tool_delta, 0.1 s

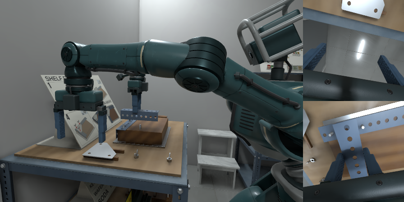R -60 144 739, 0 100 -1, 19 1 98, 40. L -185 165 454, 0 100 0, 98 0 -19, 110. Base. Camera 1133, 0 15 99, 100 -2 0

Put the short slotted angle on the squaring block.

R497496499500500500488 L500500500 B500500500
